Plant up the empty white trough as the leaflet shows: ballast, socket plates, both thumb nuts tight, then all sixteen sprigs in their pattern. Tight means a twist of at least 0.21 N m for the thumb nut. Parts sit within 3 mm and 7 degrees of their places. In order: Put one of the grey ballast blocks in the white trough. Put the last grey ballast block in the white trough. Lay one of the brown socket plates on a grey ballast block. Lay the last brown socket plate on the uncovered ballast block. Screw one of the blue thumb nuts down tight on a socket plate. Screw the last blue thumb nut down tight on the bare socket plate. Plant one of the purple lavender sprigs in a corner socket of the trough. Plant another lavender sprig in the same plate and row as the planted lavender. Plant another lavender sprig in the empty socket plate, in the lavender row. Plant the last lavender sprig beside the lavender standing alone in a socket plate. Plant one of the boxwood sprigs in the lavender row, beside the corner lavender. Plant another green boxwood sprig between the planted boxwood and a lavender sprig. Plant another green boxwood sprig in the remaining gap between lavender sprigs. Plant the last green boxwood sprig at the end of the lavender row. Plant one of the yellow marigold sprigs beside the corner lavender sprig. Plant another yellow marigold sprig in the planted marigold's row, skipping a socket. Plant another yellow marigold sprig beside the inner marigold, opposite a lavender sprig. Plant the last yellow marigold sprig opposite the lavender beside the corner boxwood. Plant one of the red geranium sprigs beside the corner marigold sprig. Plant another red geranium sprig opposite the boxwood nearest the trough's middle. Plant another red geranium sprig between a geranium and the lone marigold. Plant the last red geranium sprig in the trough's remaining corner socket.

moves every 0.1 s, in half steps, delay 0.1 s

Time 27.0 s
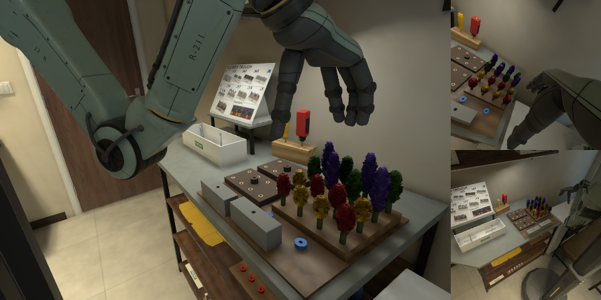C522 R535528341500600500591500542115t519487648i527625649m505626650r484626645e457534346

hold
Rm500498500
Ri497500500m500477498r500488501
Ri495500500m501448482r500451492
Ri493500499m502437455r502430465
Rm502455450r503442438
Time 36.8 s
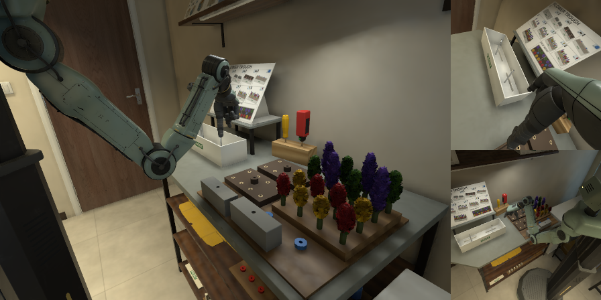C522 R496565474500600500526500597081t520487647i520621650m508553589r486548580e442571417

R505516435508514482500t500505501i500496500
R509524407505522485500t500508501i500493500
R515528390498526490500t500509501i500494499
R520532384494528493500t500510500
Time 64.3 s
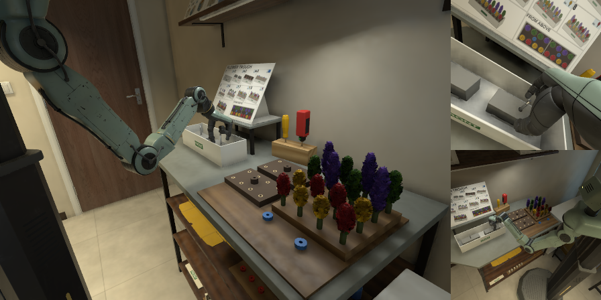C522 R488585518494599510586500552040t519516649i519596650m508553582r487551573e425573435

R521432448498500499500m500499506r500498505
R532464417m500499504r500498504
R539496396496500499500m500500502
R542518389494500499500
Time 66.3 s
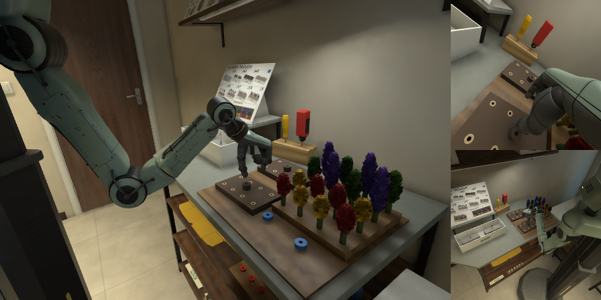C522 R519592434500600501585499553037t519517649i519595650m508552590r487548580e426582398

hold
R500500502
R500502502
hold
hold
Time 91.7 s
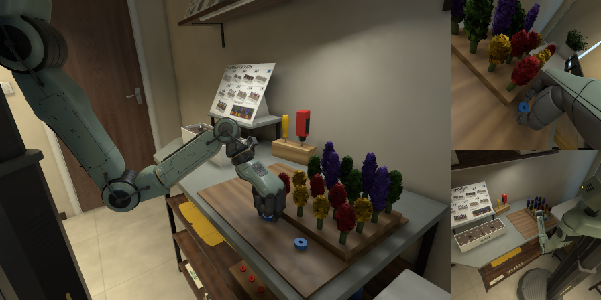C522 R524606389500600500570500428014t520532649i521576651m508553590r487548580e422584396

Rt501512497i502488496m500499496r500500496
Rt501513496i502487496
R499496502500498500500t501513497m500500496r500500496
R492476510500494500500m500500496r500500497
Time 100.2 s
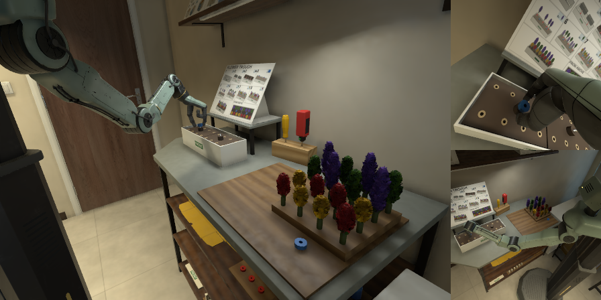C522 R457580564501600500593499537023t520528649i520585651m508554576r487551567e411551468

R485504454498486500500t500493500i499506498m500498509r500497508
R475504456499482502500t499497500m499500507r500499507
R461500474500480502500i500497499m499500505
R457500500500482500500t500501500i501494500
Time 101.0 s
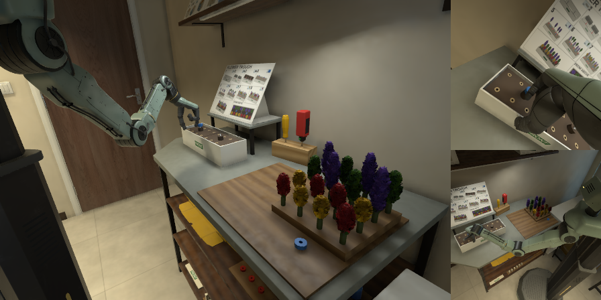C522 R447581560500600500581500559029t519522649i520587649m507552589r487548579e409558463

R551500515500480502500i500503501
R553496488502482501500
R547498464502484500500i498505501
R527500448500484500500
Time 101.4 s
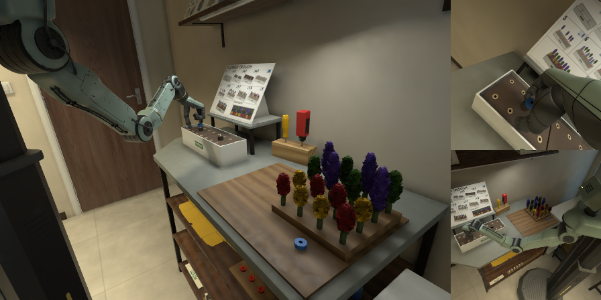C522 R456581562500600500571500571032t520522649i521594650m507552589r487548580e415558460

R500500449500482500500i499496500
R475500463500482500500i500494500
R459500485500482500500i500495500
R459502510500482500500
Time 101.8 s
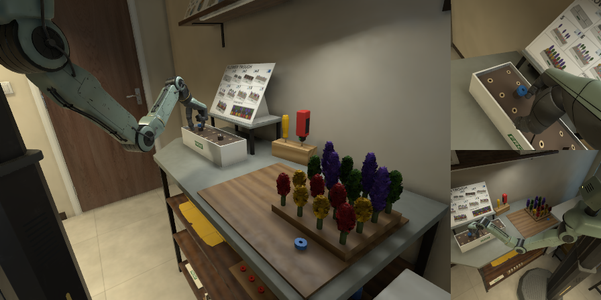C522 R456581553500600501562499578032t519522649i519593650m507552589r487548580e415564454

R470502530499480502500
R494502543498480500500
R517502545500482500500i500503500
R540502532500482502500i500506500
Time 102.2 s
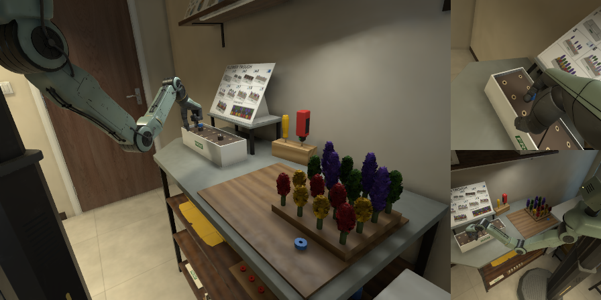C522 R450581557501600500550500587028t519522649i520585650m508552589r487548580e414563456

R554500512500482502500i499507500
R558498484500482500500i498508500
R549500462500484500500i497503500
R522500452502484500500i498497500
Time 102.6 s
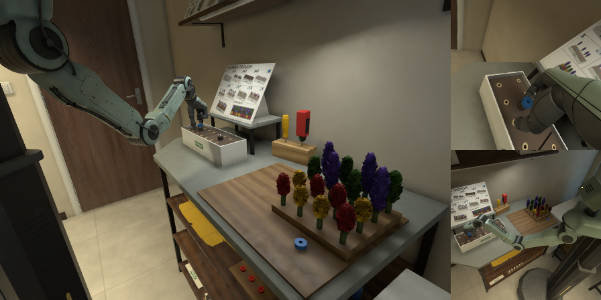C522 R458581560500600500536500593033t520522649i520596650m507552589r487548580e421558458

R493498452502484500500i499495500
R471500472500482500500i501496500
R460502495498480500500i501496500
R461504519498480500500i501497500
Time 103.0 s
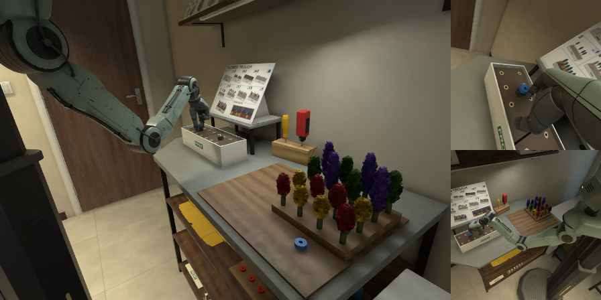C522 R458581550501600501522499597030t519522649i519590650m507552589r487548580e422564451

R474504539498482500500
R499502548499482502500i500504500
R525502545499482502500i499506500
R546500528500482500500i499507500
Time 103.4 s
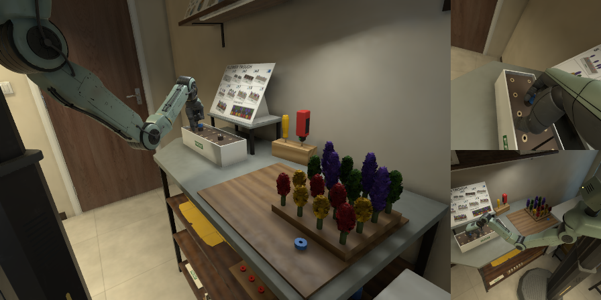C522 R454582558500600500507500600028t520522649i521586649m507552589r487548580e424558457

R557498507502482500500i498507501
R555498479500484500500
R540498460500484500500i499497500
R510500456500482500500i500495500
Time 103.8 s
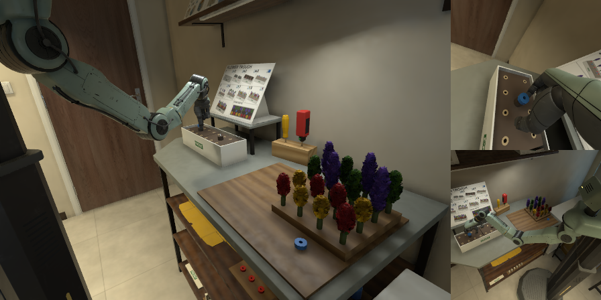C522 R465582557500600500493500600034t520522649i519597650m507552589r487548580e432554457

R485500462500482500500i500494500
R467500481500482500500i501495500
R457502502498480500500i501496499
R465502527498480500500
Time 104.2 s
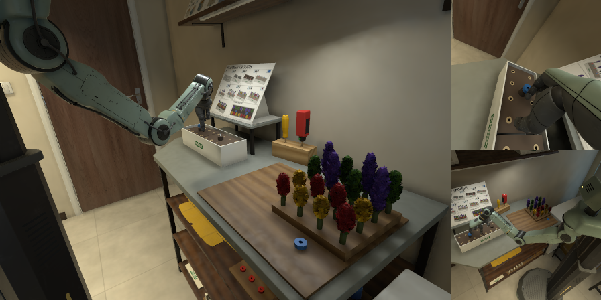C522 R463581551500600501482499598030t519522649i519589650m507552589r487548580e431557454

R482502545498482500500i500502500
R508502550500482500500i499505501
R526500547500484500500i498508501
R523500544500492500500i497509501
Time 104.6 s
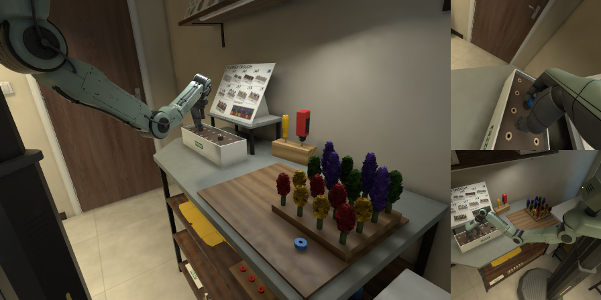C522 R457582559500600500464500593028t520522649i522586650m507552589r487548580e433547462

R508502535i497504500
R498500519i499500500
R496496507i500498500
R495496503502500500500
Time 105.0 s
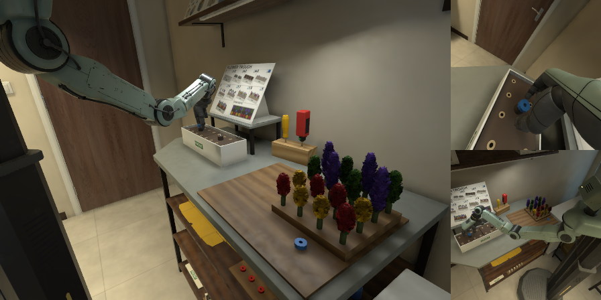C522 R460582565500600499463500593032t520522649i519593650m507552589r487548580e435543466

Ri501498500
R501502498
R507500486
R514498474
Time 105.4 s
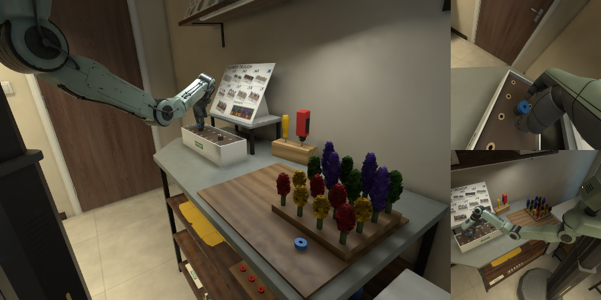C522 R460582565500600500463500593031t519522649i520591650m507552589r487548580e435544465

R527498477
R540498485
R537500475
R523502460i500494499
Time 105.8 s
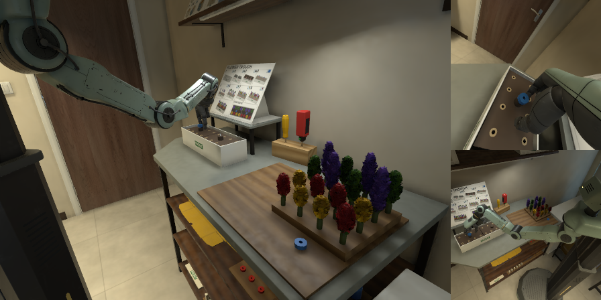C522 R465582561500600501463499593033t519522649i519596650m507552589r487548580e437544463

R501500452i501492499
R474500459
R457502481i501495500
R452504505
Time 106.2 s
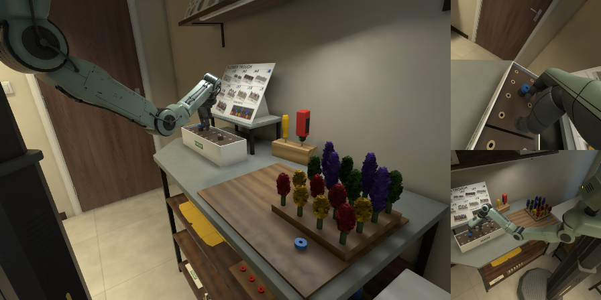C522 R466582552500600501463499593030t519522649i520589649m507552589r487548580e436551457

R463502527i500503501
R481502541i499504501
R505500546i498508501
R526500541i498509501
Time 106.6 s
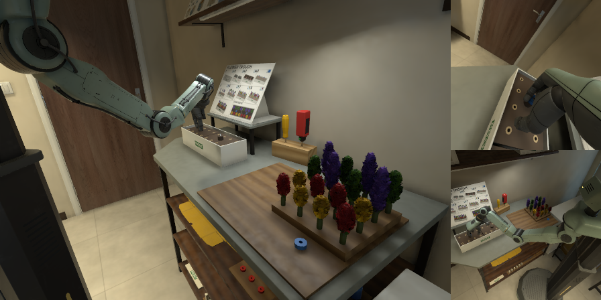C522 R458582557499600500462500593027t520522649i521584650m507552589r487548580e433549461

R546500522i497510500
R554500495i497503500
R543498471i498498500
R519498459i499496500
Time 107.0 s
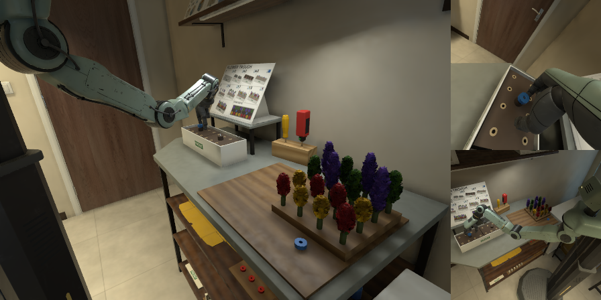C522 R467582560499600500462500593033t520522649i518596650m507552589r487548580e438545462

R490500459i500496499
R469502466i501494499
R456502486
R452502507i500499500
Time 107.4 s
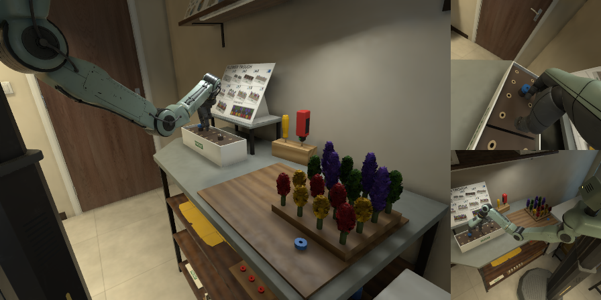C522 R465582551500600501464499593030t519522649i519589649m507552589r487548580e435553456

R462504531i500502501
R480504546i499504501
R507504548i499508501
R530502540i498510501
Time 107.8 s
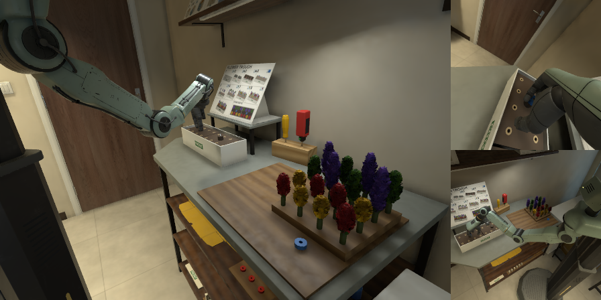C522 R457582557500600500462500593026t520522649i521582649m507552589r487548580e433549461

R550500521i496514501
R560500502i496509500
R548500501i498499500
R521498511i499497500
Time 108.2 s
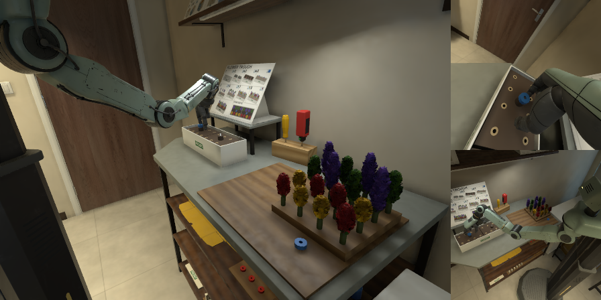C522 R467583561499600500462500593034t520522649i518597650m507552589r487548580e439542464

R472498521i501495500
R432502526i501495500
R449502518i501496500
hold
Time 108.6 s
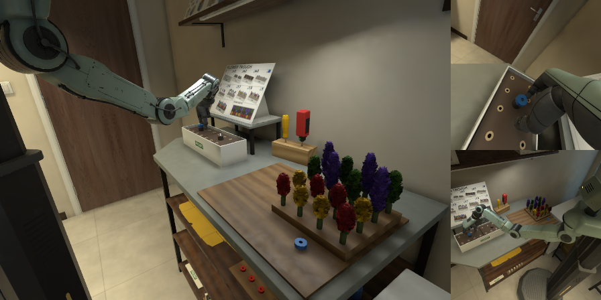C522 R462583564500600500463500593032t520522649i519593650m507552589r487548580e436542465

R501498498
hold
Rt500501500i500497500
R500498502t500504500i500494500
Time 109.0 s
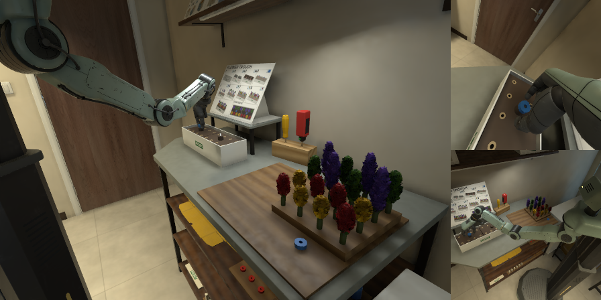C522 R460582565500600500463500593031t520522649i519592650m507552589r487548580e434543465

R503496503i500494500
R504498501t500504500i500494500
R502502500t500504500i501494500
Rt500504500i501493500
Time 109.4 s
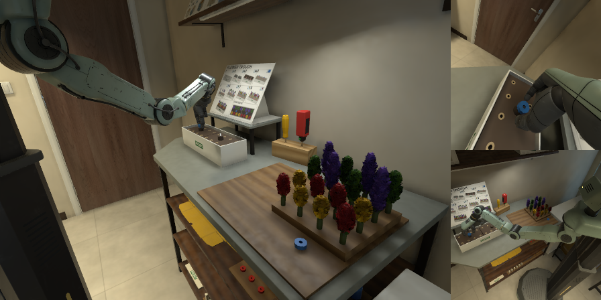C522 R460582565500600500463500593024t520526649i520585650m507552589r487548580e435542466

Rt500504500i501493500
Rt500504500i500494500
Rt500504500i500494500
Rt500505500i500498500
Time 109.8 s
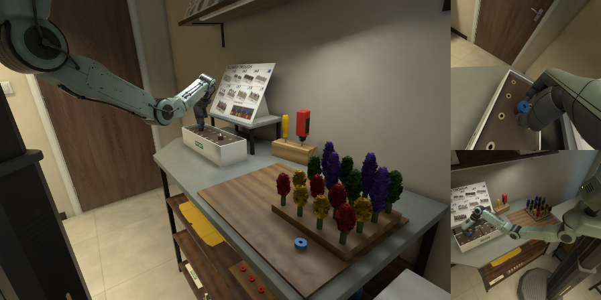C522 R460582566500600500463500593016t520531649i521578651m507552589r487548580e435542466

Rt500505500i500499499
Rt500503499i501492498
R500500500500506500500t501511497i502484496m500500497r500501497
R498500500500530500500t501514496i503480495m501500496r500500496
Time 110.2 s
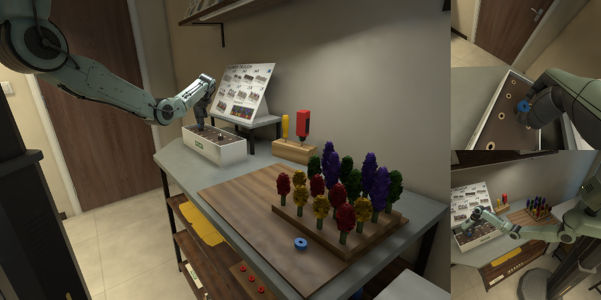C522 R460582566500600500463500593013t520533649i521577651m507552589r487548579e434543466

R498500499500556500500t501515496m501500496
R497500497500568500500t504519495i503480494m500500496r500500497
R498502499500572498500t507521494i503478492m500500496r500500497
R500502500500572498500t510522494i503477492m500500496r500500497
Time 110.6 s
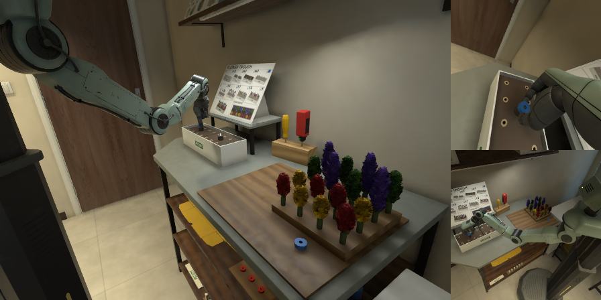C522 R460582566499600500505500600011t513533648i522575651m508552584r487549575e426553461

R498500499500570500500t511521494m500500496r500501497
R496500499500572498500m500500496r500501497
R496500501498574499500
R498500500498574499500t512521494m500501497r500501497
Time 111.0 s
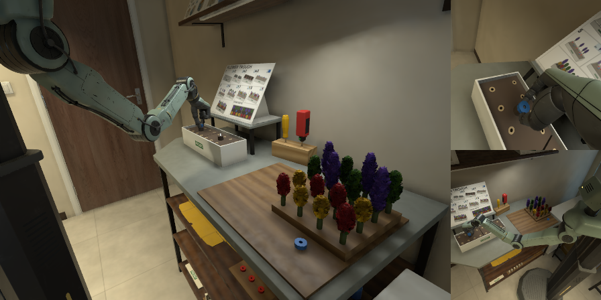C522 R460583566499600501550500586010t514534648i523574651m508552579r487549571e420555461

R500500500500572498500
R500500500500574498500
R498500500498574499500t513521494m500501499r500502499
R498500500498560499500
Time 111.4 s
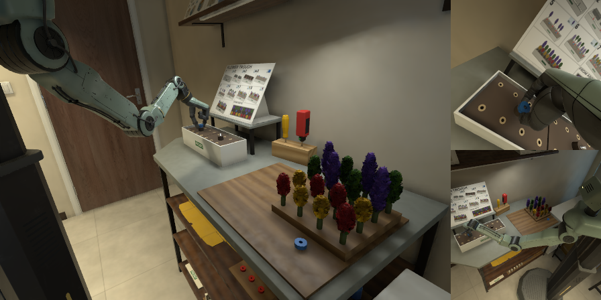C522 R460583566500600501588500547010t514534648i523574650m508553576r487550568e414551468

R498500500498532499500t516521494i501479492
hold
Rt518522494i501480493
hold
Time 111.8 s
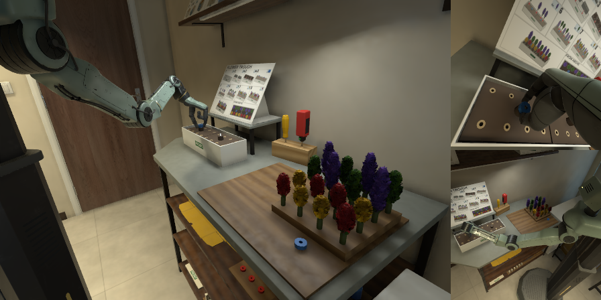C522 R460583566500600501598499521011t513534648i522574650m508554575r487552568e412545473

R500500498500514500500
R500500498500536500500
R500500500498546500500
R498500500498530500500
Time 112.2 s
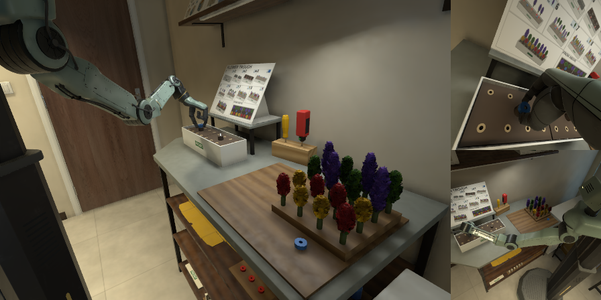C522 R460583566500600501600500510012t514534648i522574650m508554575r487552568e411541475

hold
R500498498500504500500
hold
hold
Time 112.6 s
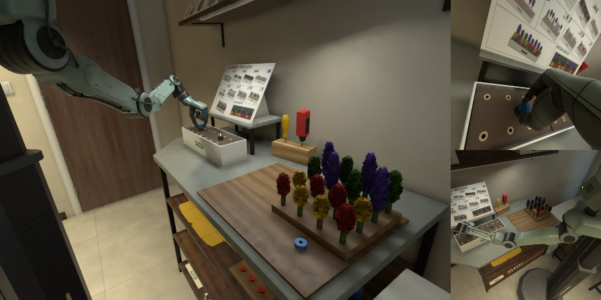C522 R460583566500600500600500498012t513533648i522574650m508554575r487552568e411536478

hold
R498498500t514521495i502482494
Rt507509499i500492498
Rt501500500i499500500
Rt501499500i500501500
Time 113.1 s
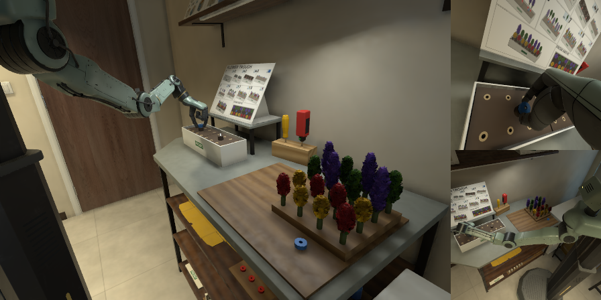C522 R460582566500600500600500498012t512533648i522574651m508554575r487552568e411536479

R500498498
R499494496t501499500i500500499
R501472494504502499500t501498500i500501500
R501450487508502498500t501495500i499505499m500499502r500499502
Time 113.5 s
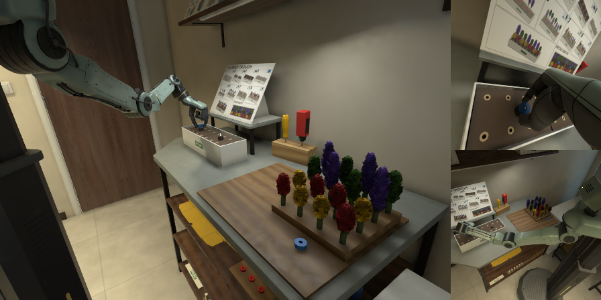C522 R460581566500600500600500497016t513531648i522578651m508554575r487552568e411537478

R502458467505502497500t504493500i498510499m500499507r500498506
R505482443503504497500t504492500i498510499r500499506
R507494433504506499500t504496500m500500507r500499507
R509498424504506499500t502500500m500500507r500499506
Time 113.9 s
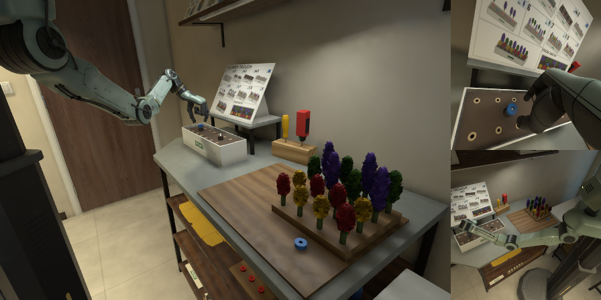C522 R461574557503600506600498494028t517523648i520587650m508553582r487550574e411548471

R511502415503506497500t502501500m500499506r500498505
R511506407503506497500
R509510399503508497500m500500502
R511514391505508497500
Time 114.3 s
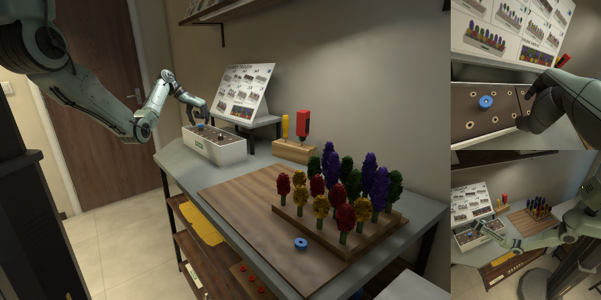C522 R463574540505599510599496490028t519524648i520588650m508552588r487548579e410559461

R514516384505510497500
R512518378505510497500
R514518376503510495500
R514518376501510496500
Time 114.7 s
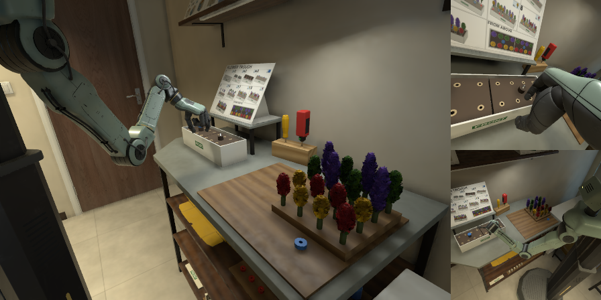C522 R465576515508598515598494483028t519524648i520589650m508553589r487548579e409574442

R516518377501510496500
R518518377499510496500
R523518378497510497500
R527518381496510499500
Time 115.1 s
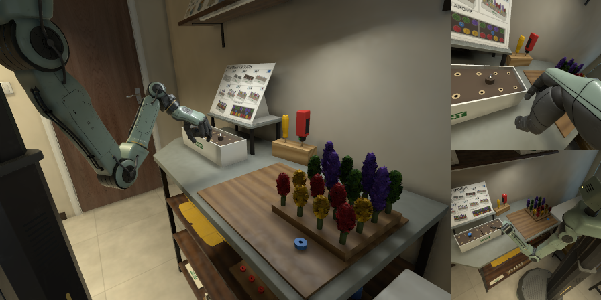C522 R469580484513598517596491475028t519524648i520589650m508553589r487548579e404585416

R532518382494510499500
R538518382492510500500
R543518385490510502500
R547516386490512502500
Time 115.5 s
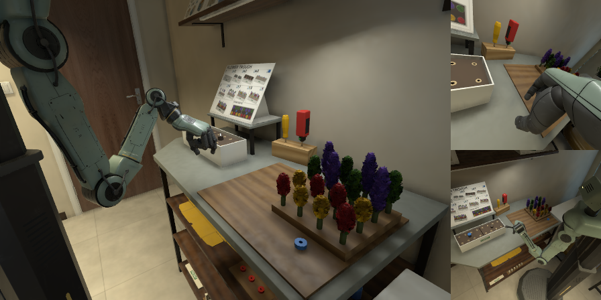C522 R477584458513598512595491469028t519524648i520589650m508553589r487548579e401587402

R552516389491512504500
R556518390489510507500
R560516396491510506500
R561516401493510506500
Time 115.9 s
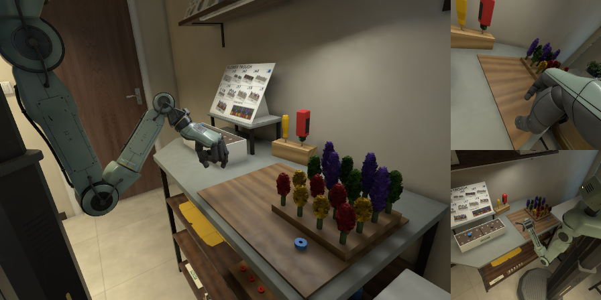C522 R488588433509599505592494462028t519524648i520589650m508553589r487548579e401588397

R563516403493510506500
R569516402493510506500
R575516400495510503500
R577516400497510503500
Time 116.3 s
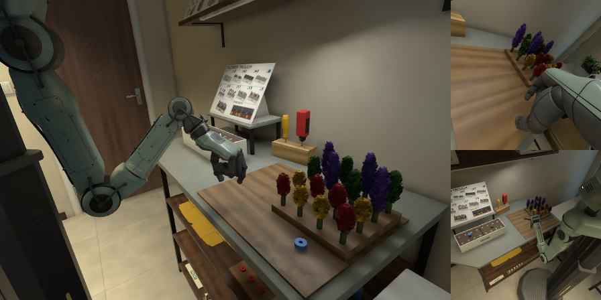C522 R500591414504600502590497456028t519524648i520589650m508553589r487548579e406587397

R575516400497510503500
R575516400497510503500
R575516398498510500500
R577514398498508499500
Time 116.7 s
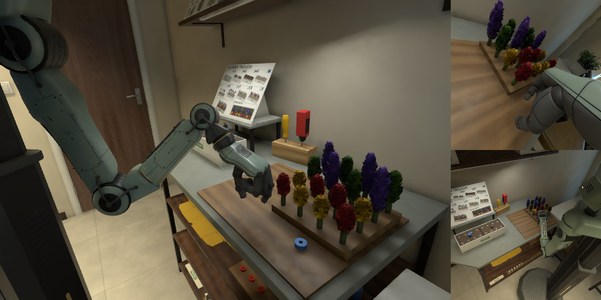C522 R516594392500600501587500450028t519524648i520589650m508553589r487548579e417585394

R576514402498508499500
R570514405498510499500
R561514418500508498500
R547510438500506498500
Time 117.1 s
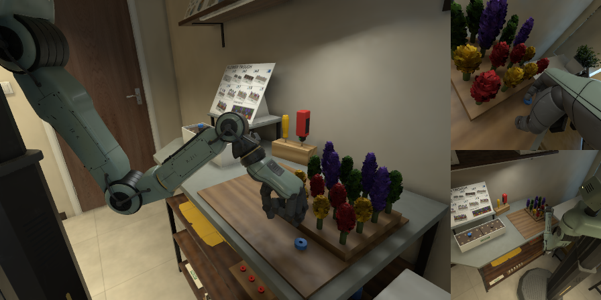C522 R534598368499600500583501444028t519524648i520589650m508553589r487548579e432580387

R528506461
R512502483
hold
hold
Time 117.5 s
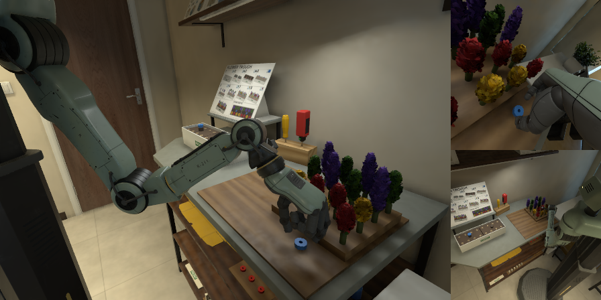C522 R539599360500600501582501442028t519524648i520589650m508553589r487548579e435579385

hold
R498512500t500503500i500498500
R498524500498502499500t500504500i500496500
R498528500
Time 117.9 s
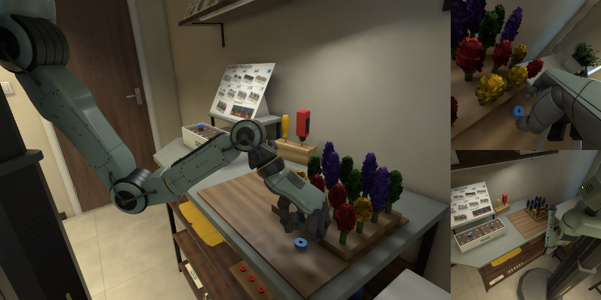C522 R539601360500600500582500442026t519525648i520588650m508553589r487548579e434579386

R500526500500500500500t500503500i500497500
R500520498t500503500i500497500
R500512500i500497500
R498506500t500503500i500497500
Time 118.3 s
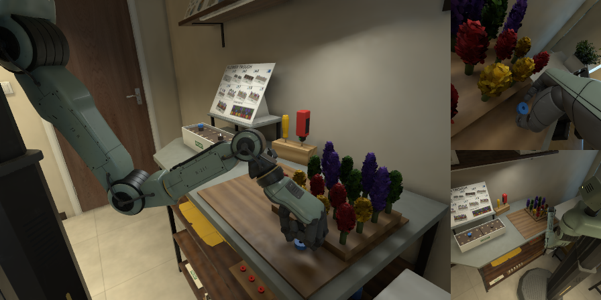C522 R539606360500600499581499442020t520529648i520584650m508553589r487548579e432580386

R498502500t500503500i500497500
Rt500503500i500496500
Rt500503500
Rt500503500i501496500
